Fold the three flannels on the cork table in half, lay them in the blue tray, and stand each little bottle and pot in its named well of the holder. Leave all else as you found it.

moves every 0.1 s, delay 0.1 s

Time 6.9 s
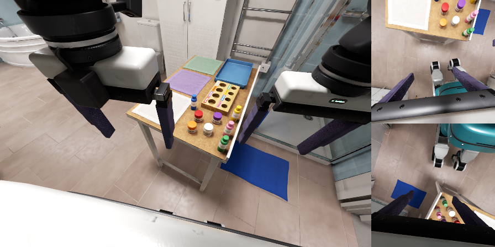C551 R553566287500600500402500520128e620511255 L475556286500600500598500480128e402504298 E511551

hold
E510495
E535482
E567466
E592453
E599450
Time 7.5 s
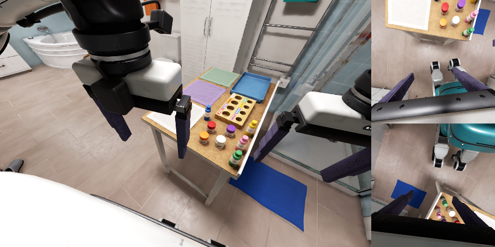C547 R559567279500600500405500532128e622512239 L482557287500600500595500468128e412506309 E518547

E585457
E554473
hold
hold
hold
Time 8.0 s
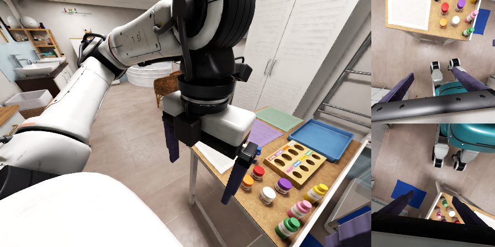C535 R574572249500600500425499567128e616517188 L507562287500600500575500433128e451510335 E542535

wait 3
E498501
E482506
E453517
E419529
E393538
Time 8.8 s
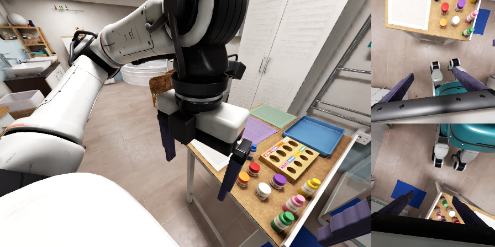C536 R573571254500600500421499561128e618516196 L502561288500600500579500439128e444510332 E538536

E382542
E390539
E414531
E448518
hold
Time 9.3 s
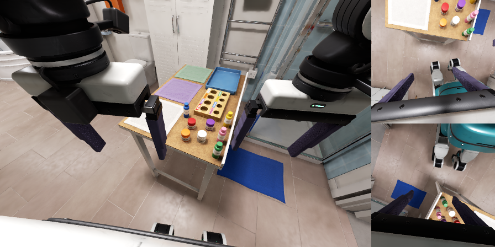C547 R549567290500600500401499513128e618512262 L471557283500600500599500487128e398506291 E507547

hold
hold
hold
hold
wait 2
B500500505
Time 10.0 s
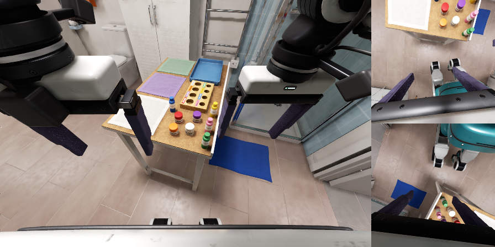C550 R540566296499600500400499500128e612511278 L464556279500600500600500500128e391505278 E500550

B500500513
B500500521
B500500528
B500500536
R499500500 B500500544
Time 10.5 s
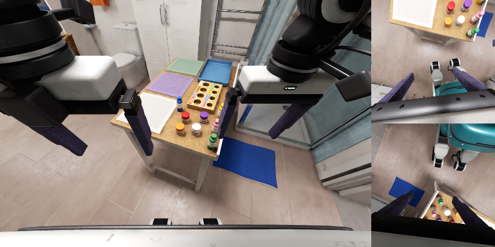C550 R540566296499600500400499500128e613511276 L464556279500600500600500500128e392505279 E500550

L499500500 B500500550
B500500556
B500500562
B500500567
B500500571
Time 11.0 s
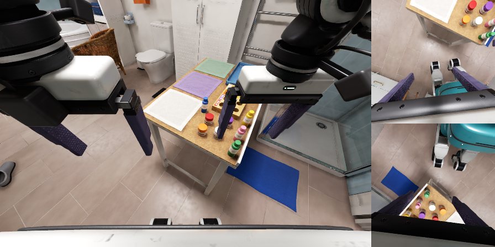C550 R540566296499600500400499500128e614511275 L464556279500600500600500500128e392505281 E500550

B500500574
B500500577
B500500579
B500500580
L500500499 B500500580
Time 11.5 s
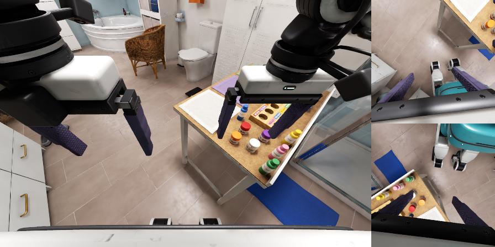C550 R540566296500600500400500500128e614511275 L464556279500600500600500500128e393505281 E500550

B500500579
B500500577
B500500575
B500500572
B500500568
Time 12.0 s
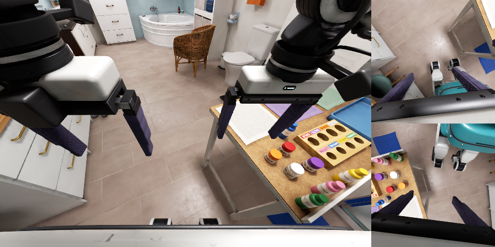C550 R540566296500600500400500500128e614511275 L464556279500600500600500500128e393505281 E500550

B500500564
B500500558
B500500552
B500500545
B500500538
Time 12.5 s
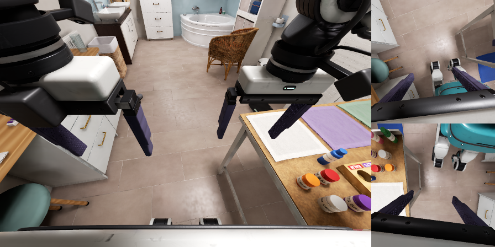C550 R540566296500600500400500500128e613511276 L464556279500600500600500500128e392505280 E500550

B500500531
B500500524
B500500516
R501500500 L501500501
B502500501
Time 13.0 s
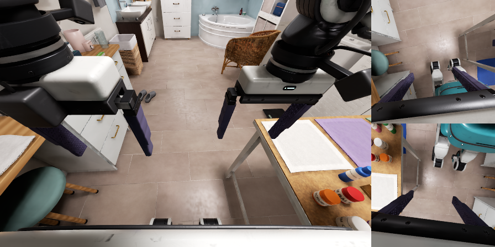C550 R540566296500600500400500500128e612511278 L464556279500600500600500500128e391505278 E500550

B508500500
B515500500
B522500500
B528500500
B535500500
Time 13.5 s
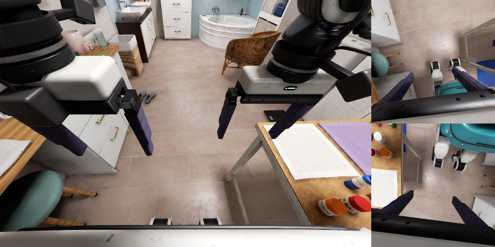C550 R540566296500600500400500500128e612511277 L464556280500600500600500500128e391505276 E500550

B541500501
B546500501
B551500500
B555500500
B559500500
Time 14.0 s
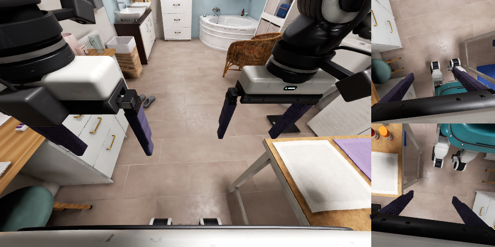C550 R540566296499600500400499500128e612511275 L464556280500600500600500500128e391505275 E500550

B563500501
B566500501
B568500500
B569500500
B570500501
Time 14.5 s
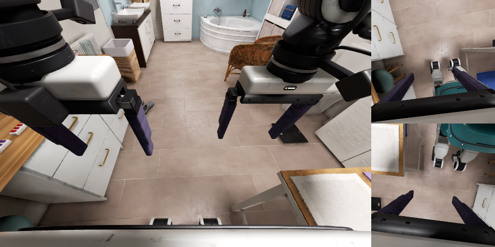C550 R540566296499600500400499500128e612511274 L464556279500600500600500500128e391505274 E500550

B570500501
B569500500
B568500500
B566500500
B564500501
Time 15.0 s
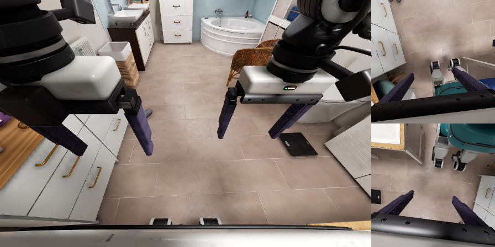C550 R540566296499600500400499500128e612511274 L464556279500600500600500500128e391505274 E500550

B561500501
B557500500
B552500500
B547500500
B542500500
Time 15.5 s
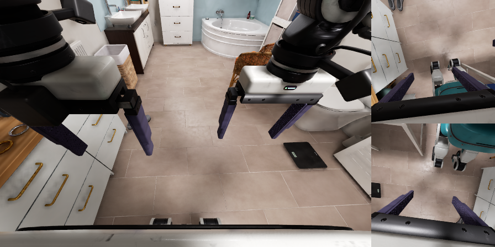C550 R540566296499600500400499500128e612511275 L464556279500600500600500500128e391505275 E500550

B536500500
B530500501
B523500501
B517500500
B510500500
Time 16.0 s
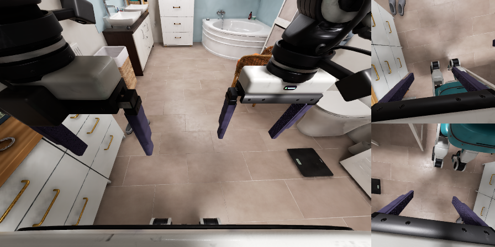C550 R540566296499600500400499500128e612511278 L464556279500600500600500500128e391505278 E500550

B504500499
B504500495
B509500487
B516500478
B522500469
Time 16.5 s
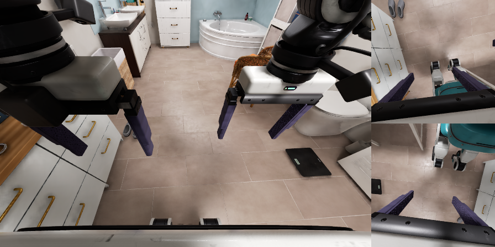C550 R540566296500600500400500500128e612511278 L464556280500600500600500500128e390505276 E500550

B527499461
R501500500 B532498453
L501500501 B538498446
B542498440
B545498435
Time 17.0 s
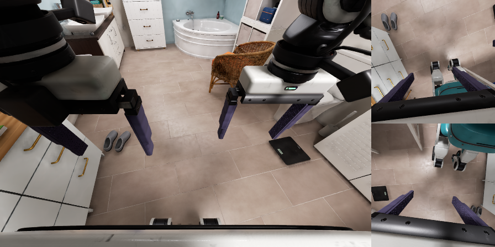C550 R540566296499600500400499500128e611511278 L465556280500600500600500500128e390505273 E500550

B548497431
B551496427
B553496424
L501500500 B554496421
B555496420
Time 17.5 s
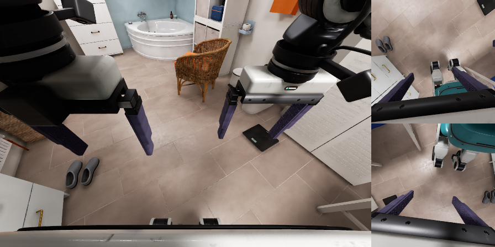C550 R540566296499600500400499500128e611511278 L465556280500600500600500500128e389505271 E500550

B555496421
R501500500 B554496422
B552496424
B550497427
B547497431
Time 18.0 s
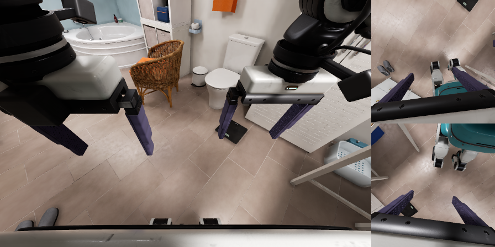C550 R541566296499600500400499500128e611511278 L465556280500600500600500500128e389505272 E500550

B544497436
B541498442
B536498448
B531499455
R500500499 B526499463
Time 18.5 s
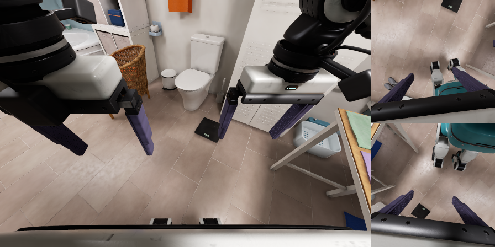C550 R541566296499600500400499500128e613511277 L465556279500600500600500500128e391505278 E500550

B520499471
R499500500 B514500479
L499500499 B508500488
B504500496
B506500500
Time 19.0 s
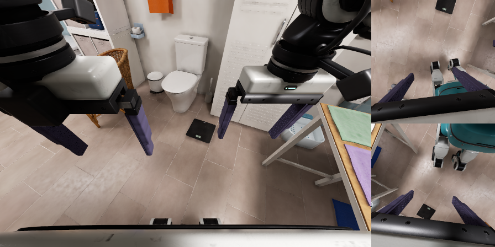C550 R540566296499600500400499500128e613511278 L464556279500600500600500500128e391505278 E500550

B514500501
L500500501 B524500500
B533500500
B541500500
B548500500
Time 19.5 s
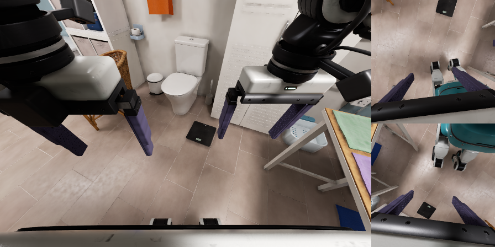C550 R540566296499600500400499500128e613511276 L464556279500600500600500500128e391505276 E500550

B554500500
B558500500
B562500500
B565500500
B567500500
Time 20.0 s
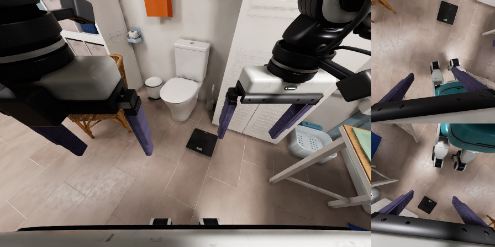C550 R540566296499600500400499500128e613511274 L464556279500600500600500500128e391505274 E500550

B567500500
B566500500
B564500500
B560500500
B556500501
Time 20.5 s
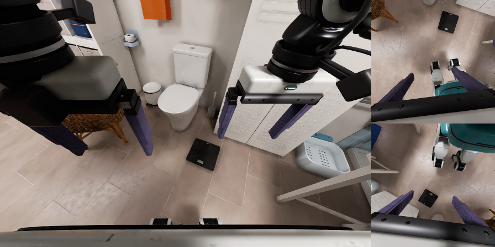C550 R540566296499600500400499500128e613511278 L464556279500600500600500500128e391505278 E500550

B551500501
B544500500
B537500500
B529500500
B520500500
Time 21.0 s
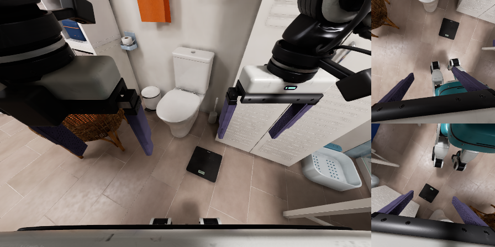C550 R540566296499600500400499500128e613511276 L464556279500600500600500500128e391505276 E500550

B511500500
B504500499
B501500496
B501500491
B504500485
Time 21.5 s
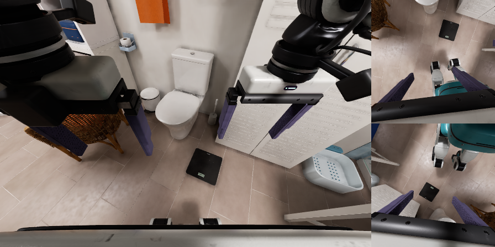C550 R540566296500600500400500500128e613511278 L464556279500600500600500500128e391505278 E500550

B506500479
B507500474
B508500469
B510500464
B511500460
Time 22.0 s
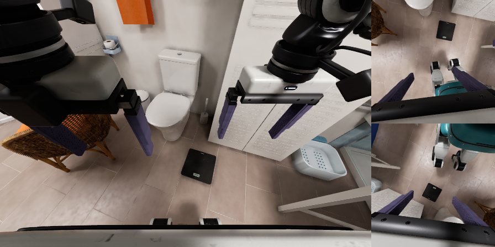C550 R540566296500600500400500500128e612511279 L464556279500600500600500500128e390505276 E500550

L501500501 B512499455
B513499450
B514499446
B514499442
B515499438
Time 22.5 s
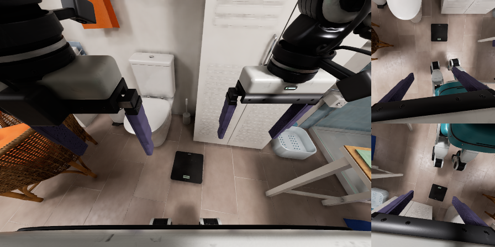C550 R540566296499600500400499500128e611511280 L465556280500600500600500500128e390505275 E500550

R501500499 B517499434
B518499431
B519499428
B519499426
B519499423
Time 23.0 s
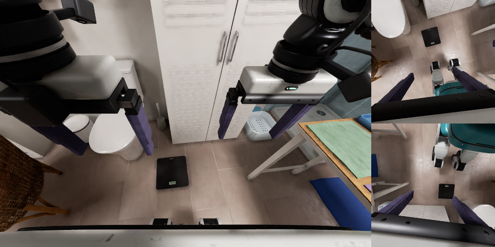C550 R541566296499600500400499500128e611511280 L465556280500600500600500500128e389505274 E500550

B520499421
B521498420
B521498419
B521498417
B521499416
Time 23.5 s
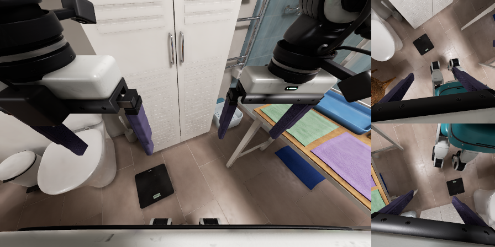C550 R541566296499600500400499500128e611511280 L465556280500600500600500500128e389505273 E500550

B521499417
B521498417
B522498417
L501500500 B521498418
B521499420
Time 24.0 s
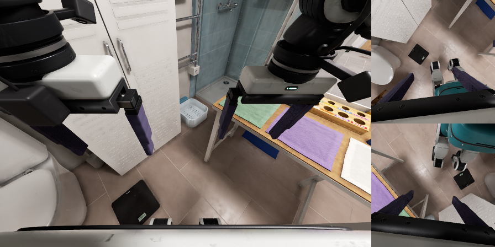C550 R541566296499600500400499500128e611511280 L465556280500600500600500500128e389505273 E500550

B520499421
B520499423
B519498425
B519498427
B518499430
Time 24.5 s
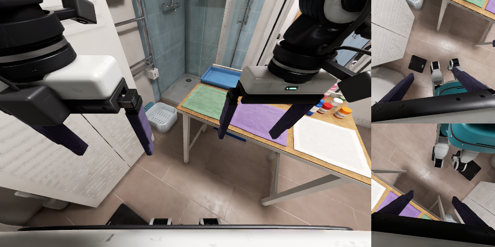C550 R541566296499600500400499500128e613511278 L465556280500600500600500500128e391505278 E500550

B517499434
B516499438
B515499441
B514499445
B513500449
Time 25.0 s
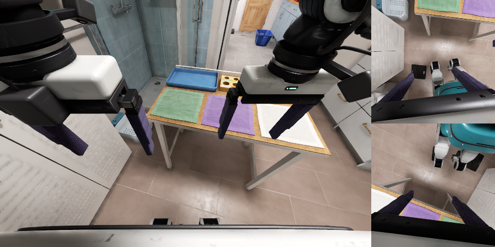C550 R541566296499600500400499500128e613511278 L465556280500600500600500500128e391505278 E500550

B512500454
B511500458
B509499463
B508499468
R499500500 L499500499 B507500473
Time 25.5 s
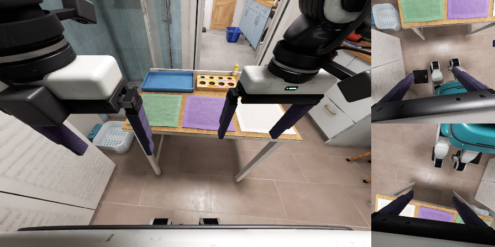C550 R541566296499600500400499500128e612511279 L465556280500600500600500500128e390505276 E500550

B506500478
B504500484
B502500490
B501500495
hold
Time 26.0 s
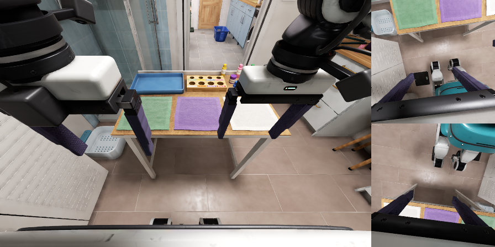C550 R540566296499600500400499500128e612511278 L464556279500600500600500500128e391505278 E500550

hold
hold
B501500498
B509500489
B523499473
R501501502 B538499456
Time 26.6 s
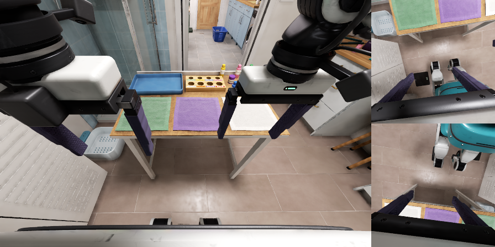C550 R540566296500600500400500500128e613511279 L464556280500600500600500500128e391505279 E500550

B548498444
B552497439
L501500500 B551497440
R501500499 B546498446
B535498458
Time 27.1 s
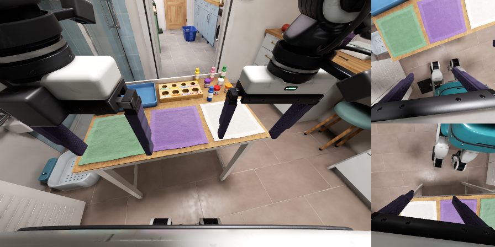C550 R540566296499600500400499500128e613511278 L464556279500600500600500500128e391505278 E500550

B521499475
R499499498 B509500493
R498499499 B510500512
B522501531
L499501502 B537502546
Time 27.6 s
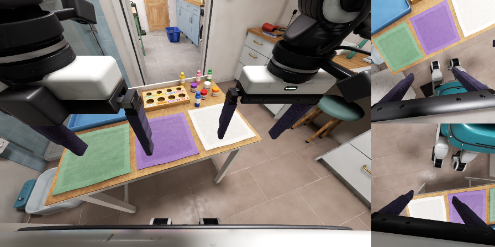C550 R540566296499600500400499500128e613511279 L465556280500600500600500500128e391505279 E500550

B548502556
R499500501 B552502561
B551503560
B545503554
B535502542
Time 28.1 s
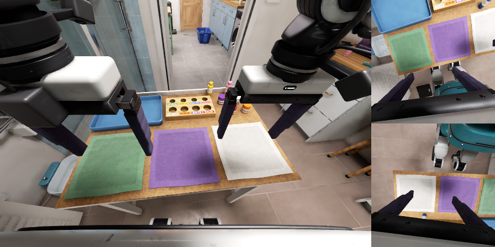C550 R540566296499600500400499500128e612511278 L464556279500600500600500500128e391505278 E500550

B521500525
hold
hold
R501500498
L500500501
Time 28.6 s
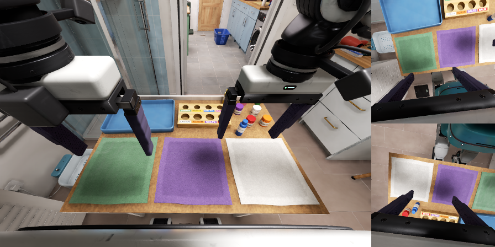C550 R540566296500600500400500500128e612511278 L464556279500600500600500500128e391505278 E500550

hold
hold
hold
R500500500500502500500 L500500501500498500500
R500500500499505501500 L500500502499496499500
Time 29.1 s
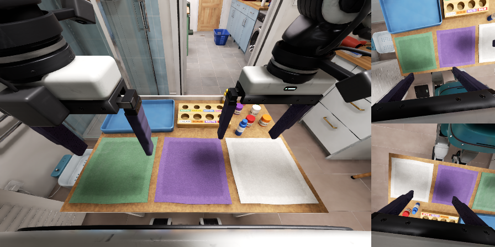C550 R540566296500600500400500500128e613511278 L464556280500600500600500500128e391505278 E500550

R500500500499509501500 L499500504499492499500
R500500500499512501495 L499501505499487499495
R500500499498515502500 L499501507498484498500
R500501499498518502500 L499501508498483498500
R500502500498518502500 L499502507498483498500
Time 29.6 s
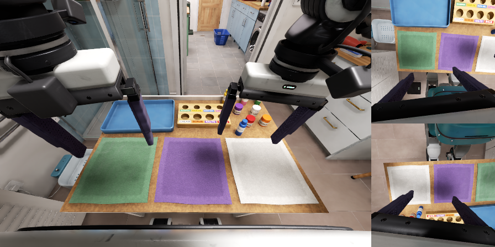C550 R540566296496600498403497523128e614512277 L464556282503600497597498523126e389506277 E500550

R500501500498518502493 L500502507498483498495
R500501499498518502500 L500503507498482498500e496499495
R500502499498518502500 L500503506498482498500
R500502500498517502500 L500503506499483498500
R500502500498517502495e504498494 L501504506499484498494
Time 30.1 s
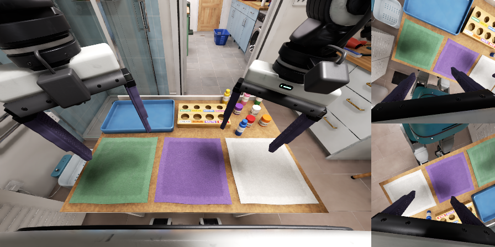C550 R540568296492600496417495555118e616512275 L464558286508600495584496554118e387507275 E500550

R500503500498517502500 L502505506498484498500
R500503500498516502500 L501505506498485499500
R499503500498515502500 L501505506498485499500
R500503500499515501495 L502505505498485498495
R500503500499515501500 L502505504499486498500
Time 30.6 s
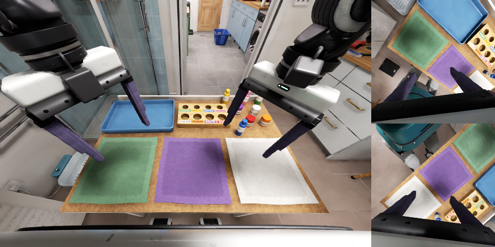C550 R540569296487599496438495579107e618513272 L465560289513599495563496577107e385508274 E500550

R499504500499514502500 L502506504499487498500
R500504500498513502500 L503507505499487499500
R500504500498512502494 L503507505499488499495e498499498
R500505501499512501500 L503508504499489498500
R500505500499511501500 L503508504499489498500
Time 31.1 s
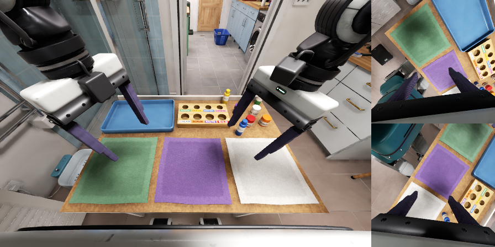C550 R540571296483598497461496592102e621514270 L466564292517599496542496591102e384509273 E500550

R499505500499510501500 L502508504499490499500
R500505500499510501495 L503508504499490499495
R500505500499510501500 L504509503499491499500
R499506500499509501500e503499496 L504509503499492499500
R500506501499508501500 L504509503499492499500
